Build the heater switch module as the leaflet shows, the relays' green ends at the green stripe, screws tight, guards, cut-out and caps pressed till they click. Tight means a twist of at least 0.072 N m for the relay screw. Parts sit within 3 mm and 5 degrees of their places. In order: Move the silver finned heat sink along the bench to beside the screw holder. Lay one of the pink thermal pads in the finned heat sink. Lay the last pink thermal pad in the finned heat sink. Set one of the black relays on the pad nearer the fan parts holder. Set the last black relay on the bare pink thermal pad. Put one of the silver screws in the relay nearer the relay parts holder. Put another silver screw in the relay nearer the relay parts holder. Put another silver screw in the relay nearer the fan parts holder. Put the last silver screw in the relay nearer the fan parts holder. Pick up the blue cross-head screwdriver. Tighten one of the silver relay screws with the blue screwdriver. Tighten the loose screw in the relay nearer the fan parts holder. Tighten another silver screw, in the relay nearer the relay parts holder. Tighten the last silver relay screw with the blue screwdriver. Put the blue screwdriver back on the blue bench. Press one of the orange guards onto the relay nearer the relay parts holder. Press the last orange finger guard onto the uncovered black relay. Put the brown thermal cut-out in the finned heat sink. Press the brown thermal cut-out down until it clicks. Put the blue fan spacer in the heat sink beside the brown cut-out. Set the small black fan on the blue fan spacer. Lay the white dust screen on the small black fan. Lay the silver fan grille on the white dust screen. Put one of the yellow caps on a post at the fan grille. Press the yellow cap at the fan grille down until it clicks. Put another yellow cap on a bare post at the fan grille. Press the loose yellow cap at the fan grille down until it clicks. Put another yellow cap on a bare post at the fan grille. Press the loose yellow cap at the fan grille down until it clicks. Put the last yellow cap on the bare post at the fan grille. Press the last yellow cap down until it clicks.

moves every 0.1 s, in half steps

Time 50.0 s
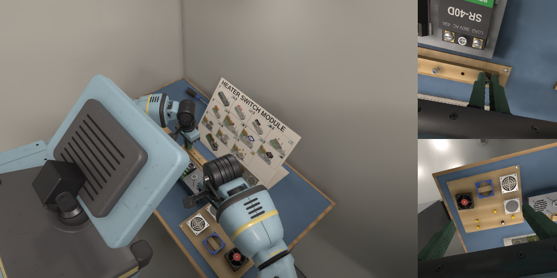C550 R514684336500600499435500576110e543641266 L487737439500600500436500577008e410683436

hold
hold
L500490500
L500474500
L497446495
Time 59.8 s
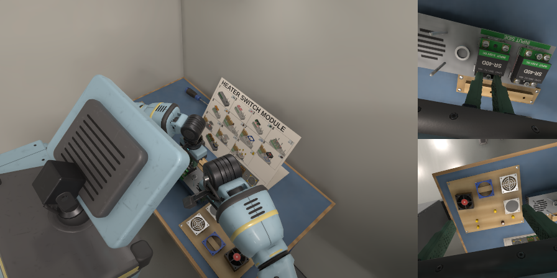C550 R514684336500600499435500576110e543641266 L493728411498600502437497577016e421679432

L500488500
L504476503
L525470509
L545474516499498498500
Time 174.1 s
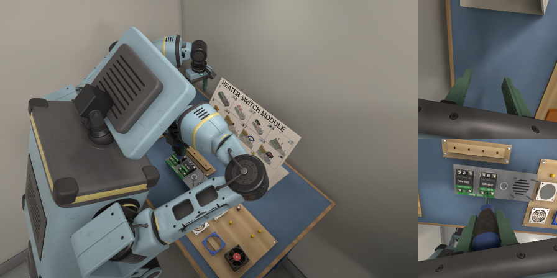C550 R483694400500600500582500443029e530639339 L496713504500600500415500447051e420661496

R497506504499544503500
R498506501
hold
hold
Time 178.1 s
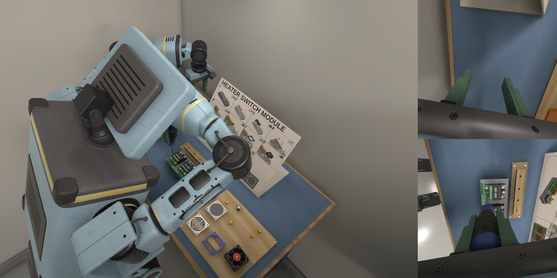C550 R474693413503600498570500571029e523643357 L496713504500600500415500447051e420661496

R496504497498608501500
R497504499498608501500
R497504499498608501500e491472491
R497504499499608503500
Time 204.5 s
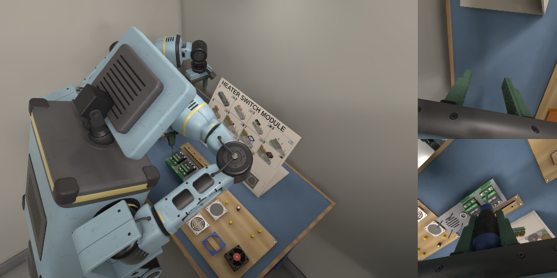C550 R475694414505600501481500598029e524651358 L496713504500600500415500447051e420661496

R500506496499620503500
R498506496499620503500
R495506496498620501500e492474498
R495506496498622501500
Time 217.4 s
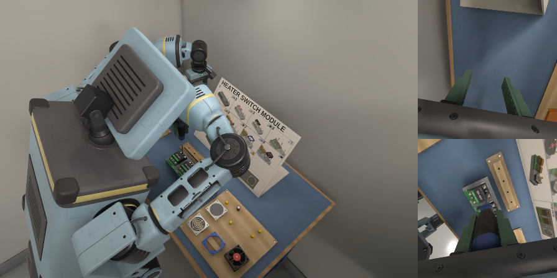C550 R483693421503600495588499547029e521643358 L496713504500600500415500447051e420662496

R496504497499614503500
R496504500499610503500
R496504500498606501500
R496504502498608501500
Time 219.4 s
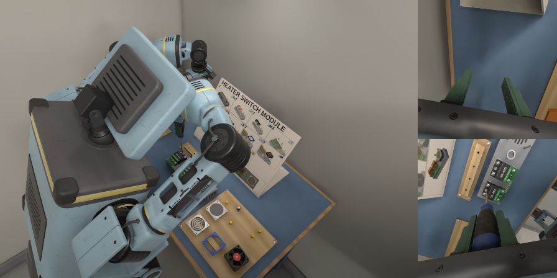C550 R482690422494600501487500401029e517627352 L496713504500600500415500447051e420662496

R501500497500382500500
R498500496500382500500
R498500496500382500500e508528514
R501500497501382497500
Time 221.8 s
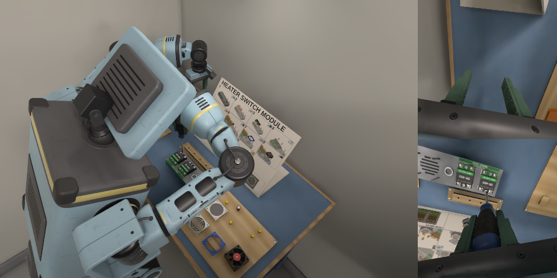C550 R483692423502600506408500539029e525657359 L496713504500600500415500447051e420661496

R501502497
R503508496e500486496
R502514499500508500500e500488496
R502510499500548500500e496482500
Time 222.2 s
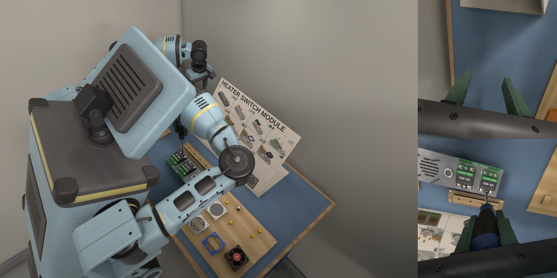C550 R484694422503600506411500545029e526653357 L496712504500600500415500447051e420661496

R501506497500590500500e494480501
R501506497498610501500
R503506496499618503500
R502506495499620503500e490478503
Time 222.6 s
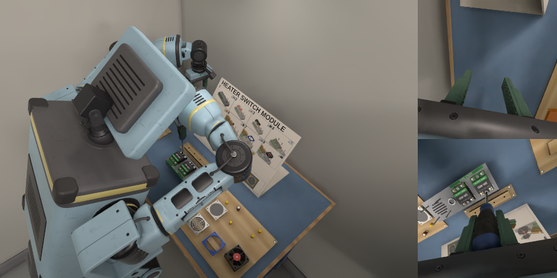C550 R484693422506600503462500593029e524649358 L496713504500600500415500447051e420661496

R500506496498620501500
R498506496498618501500
R497506495498620501500
R495506496498620501500e491480500
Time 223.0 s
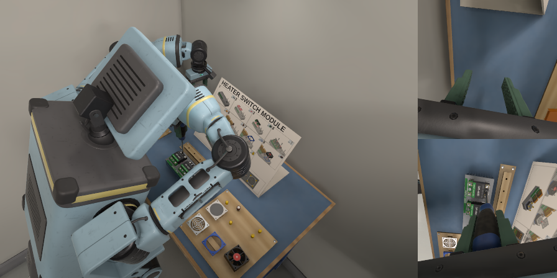C550 R484693421505600497558499582029e522644358 L496713504500600500415500447051e420661496

R496506497498620501500
R496506497499620503500
R495506498499618503500e492478498
R496506500499614503500e496488497
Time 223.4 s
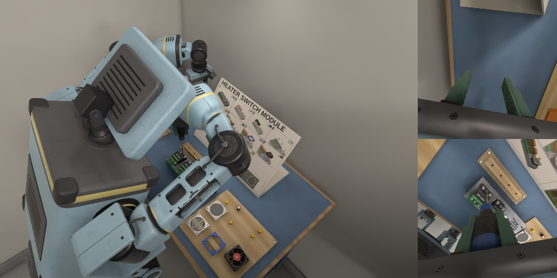C550 R483693421501600494599500517029e520639357 L496713504500600500415500447051e420661496

R496506500498608501500
R496506500499608503500
R496508502499614503500
R496508502499618503500
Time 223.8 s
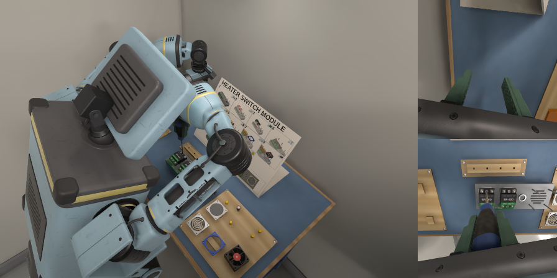C550 R482693421496600496572500430029e520636356 L496713504500600500415500447051e420661496

R497508504498620501500e489468488
R497508504498620501500
R499508503500618500500
R499508503501620502500
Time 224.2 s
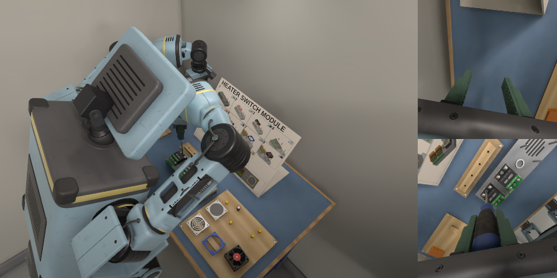C550 R482693422494600501491500400029e517628353 L496713504500600500415500447051e420661496

R502508504501620502500
R502508504498588501500
R501508502500540500500
hold
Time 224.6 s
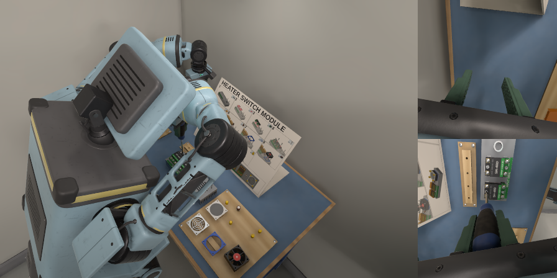C550 R482693422495600504442500418029e513622351 L496713504500600500415500447051e420661496

R500508500500500500500
hold
R500498500
R500484500
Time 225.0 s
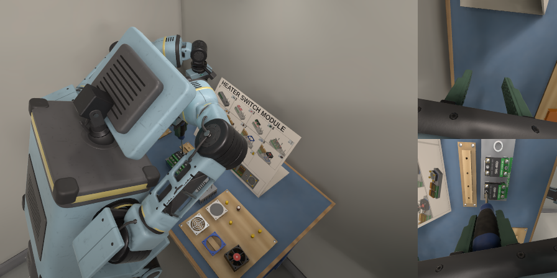C550 R482693422495600504443500418029e513622351 L496713504500600500415500447051e420661496

R499480498500468500500
R496488497500420500500
R498498496499390498500e518534513
R499500498499382498500
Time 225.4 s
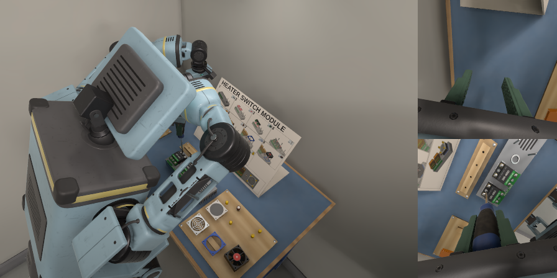C550 R482691422494600500501500400029e516626352 L496713504500600500415500447051e420661496

R499500498500382500500
R501500497500382500500
R501500497500384500500
R501500497499382498500
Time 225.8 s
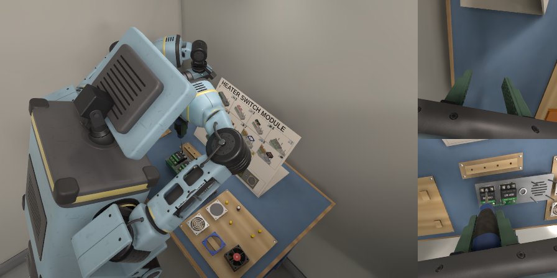C550 R482691421496600495578500437029e519634355 L496713504500600500415500447051e420661496

R503500496499380498500
R503500496500380500500e505520509
R504500498500382500500
R502500499500382500500
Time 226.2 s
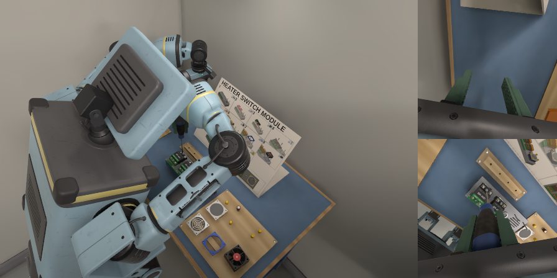C550 R483691421501600494598500522029e520640358 L496713504500600500415500447051e420661496

R503500501500382500500
R504498503500382500500
R504498503499382498500
R503500501499382498500
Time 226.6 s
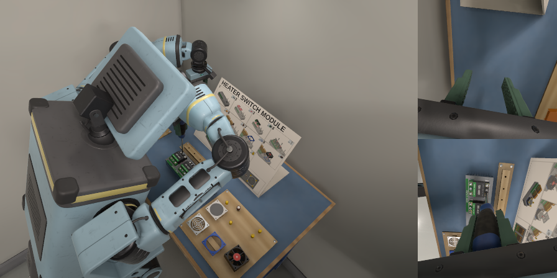C550 R484690421506600497544500590029e522645359 L496713504500600500415500447051e420661496

R501500502500382500500e509514495
R502500504500382500500
R502500504500382500500
R499504503499382498500
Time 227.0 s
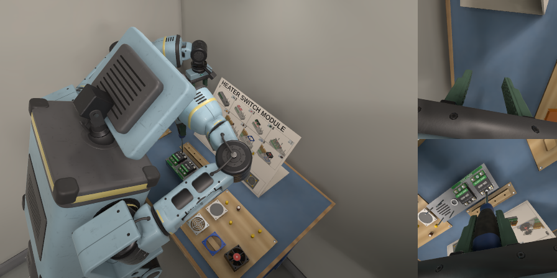C550 R484691422505600503458500591029e524649358 L496713504500600500415500447051e420661496

R497506504501384497500
R497506504499384498500
R499510503500412500500
R498516501500458500500
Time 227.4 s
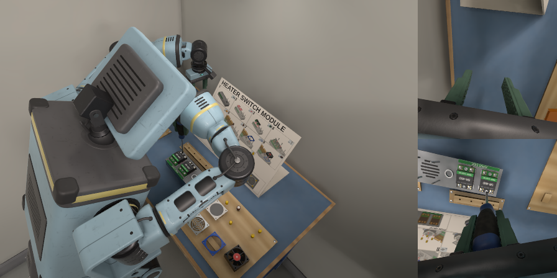C550 R484693422502600506409500541029e525655358 L496713504500600500415500447051e420661496

R500514500500514500500e501482493
R502508499500570500500e494458494
R503508496499604503500e490466499
R503506496498616501500e491474500
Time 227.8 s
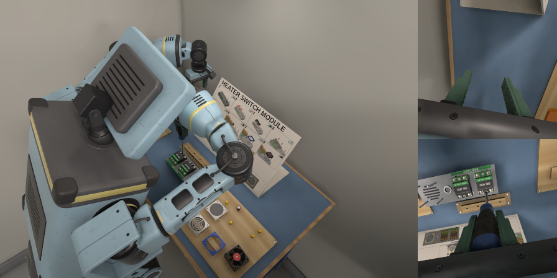C550 R484694422505600504443500582029e525649357 L496713504500600500415500447051e420661496

R500506496498620501500
R500506496498620501500
R499506494498620501500
R497506495499622503500e489476501
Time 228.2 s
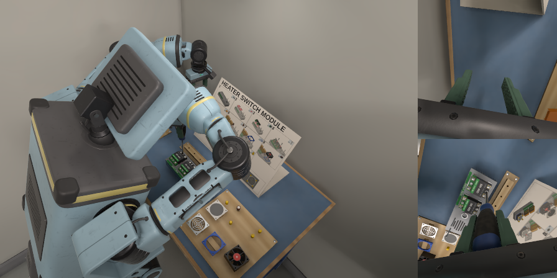C550 R484694421506600499528499596029e523645358 L496713504500600500415500447051e420662496

R497506495498622501500
R496506497498620501500
R496506497498616501500
R496506497498610501500
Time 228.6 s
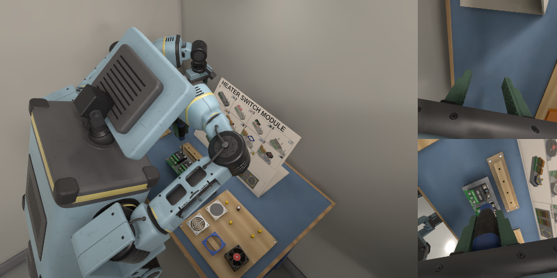C550 R483694421503600495591499541029e520640358 L496713504500600500415500447051e420662496

R495506498499610503500
R496506500499614503500
R496506500499618503500
R496508502499620503500
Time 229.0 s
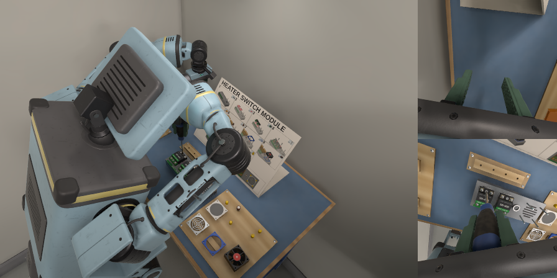C550 R482694421498600495595500468029e519636356 L496713504500600500415500447051e420662496

R496508502499620503500
R496508502499620503500
R497508504499622503500
R497508504498622501500e479460491
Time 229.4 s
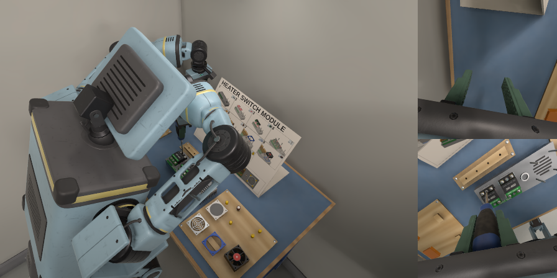C550 R482694422494600499524500403029e517630354 L496713504500600500415500447051e420662496

R499508503498622501500
R501508502500620500500
R502508504501608502500
R501508502498566501500
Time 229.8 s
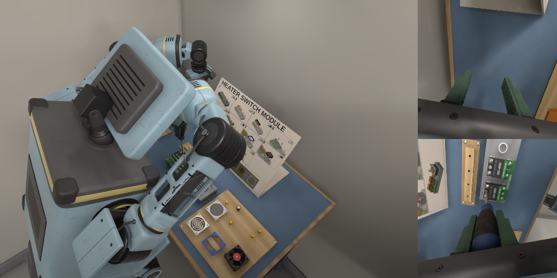C550 R482693422494600504447500415029e512621351 L496713504500600500415500447051e420661496

R501508502498524501500
hold
R500508500500502500500
hold
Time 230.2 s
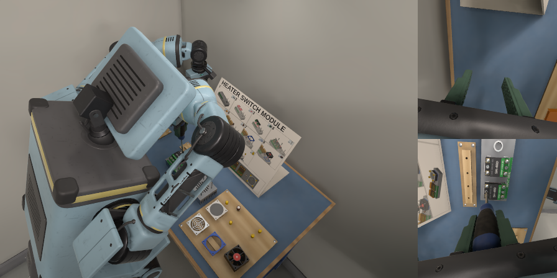C550 R482693423495600504443500418029e511620351 L496713504500600500415500447051e420661496

hold
R500492500
R500480500500492500500
R499480498500450500500
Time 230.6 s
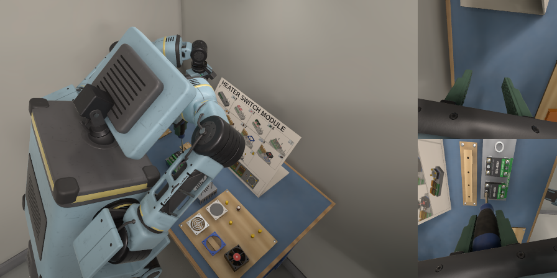C550 R482692423495600504445500417029e511620350 L496713504500600500415500447051e420661496

R498492496500406500500
R499500498500386500500
R501500497500382500500
R500500496499382498500
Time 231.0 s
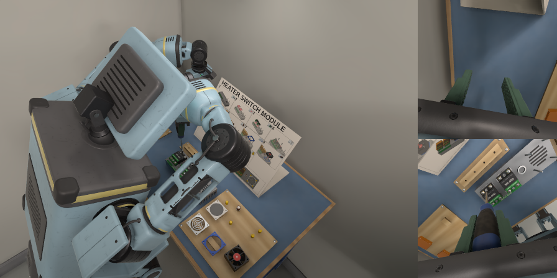C550 R482691422493600498531500405029e517628353 L496713504500600500415500447051e420661496

R500500496499382498500e509528513
R499500498500384500500
R501500497500382500500
R504500498500380500500
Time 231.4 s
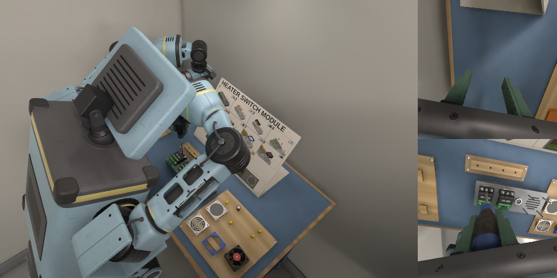C550 R482691421498600494593500464029e519635356 L496713504500600500415500447051e420661496

R504500498500380500500
R502500499500382500500
R502500499499382498500e506520506
R504500500501382497500
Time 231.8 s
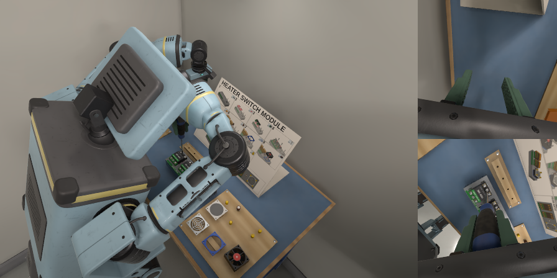C550 R483691421503600494591500541029e520641358 L496713504500600500415500447051e420661496

R503500501500382500500
R504500503500382500500
R504498503500382500500
R502498504499382498500e506514499
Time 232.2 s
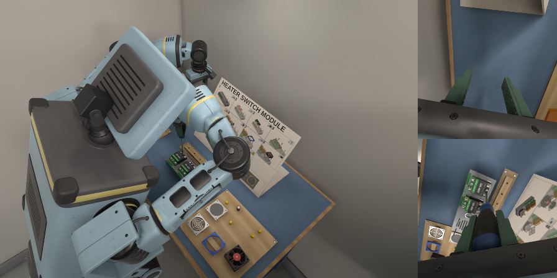C550 R484691421506600499526500597029e523646358 L496713504500600500415500447051e420661496

R500500504499380498500
R499502503499380498500
R499506503500382500500
R499506503500384500500
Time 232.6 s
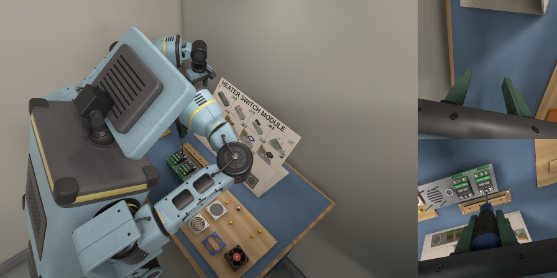C550 R484691422504600505432500574029e524651358 L496713504500600500415500447051e420661496

R499508503499392498500
R499512503499428498500
R498516501500478500500e503500496
R499512498500540500500e500468491
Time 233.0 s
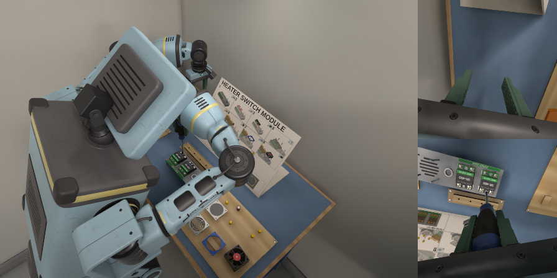C550 R484694422503600506410500544029e526654358 L496713504500600500415500447051e420661496

R503508496500590500500e493460492
R503506496498614501500e492470498
R503506496498620501500
R500506496498622501500
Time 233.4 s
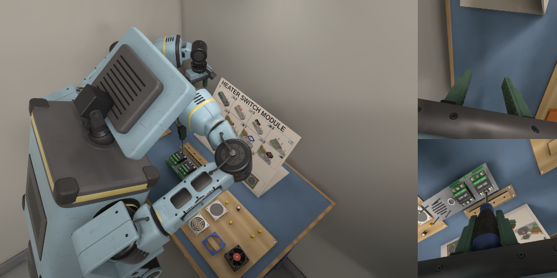C550 R484694422506600502473499596029e524647357 L496713504500600500415500447051e420662496

R500506496498622501500e488472502
R498506496498620501500
R497506495498620501500
R495506496498620501500
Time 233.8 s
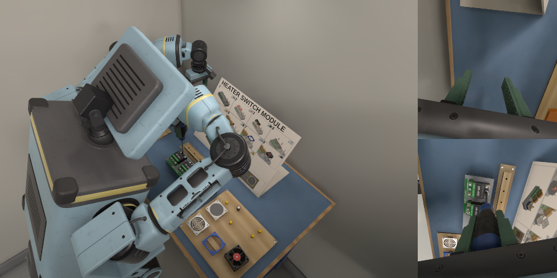C550 R484694421506600498549499587029e521641357 L496713504500600500415500447051e420661496

R495506496498620501500e488476500
R496506497498614501500
R496506497499608503500e497494499
R496506500499610503500
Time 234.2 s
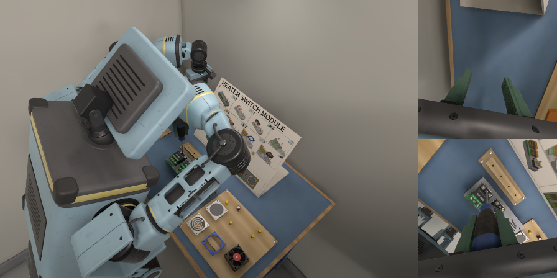C550 R483694421501600494599499511029e520637357 L496713504500600500415500447051e420661496

R496506500499616503500
R494506501499620503500
R495506503499622503500e491474491
R496506502499620503500
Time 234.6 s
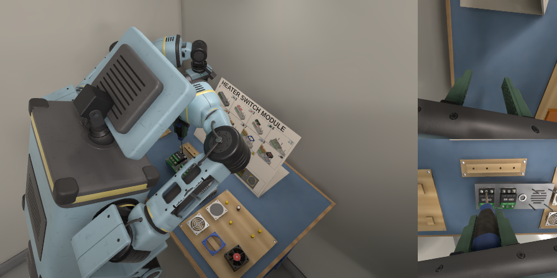C550 R482694421496600496572500430029e518633355 L496713504500600500415500447051e420661496

R497506504499620503500
R497506504499620503500e482462487
R498508505500620500500
R500508504500620500500
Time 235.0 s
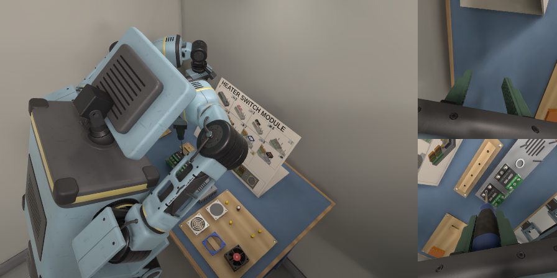C550 R482694422494600500501500400029e514624352 L496713504500600500415500447051e420661496

R502508504500620500500
R504508503500590500500
R501508502500542500500
hold
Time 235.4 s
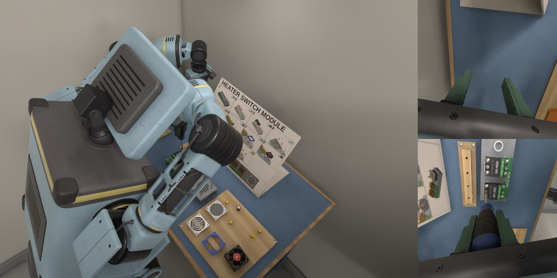C550 R482694423494600504443500418029e510618351 L496713504500600500415500447051e420661496

hold
R500504500
R500492500
R500480500500492500500
R500482500500450500500
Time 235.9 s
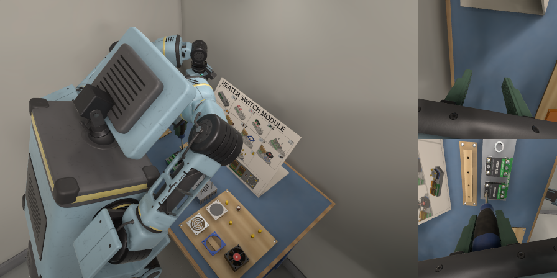C550 R482692423495600504445500417029e510618350 L496713504500600500415500447051e420661496

R498492496500406500500
R498500496500386500500
R499500498499382498500
R499500498499382498500e515534515
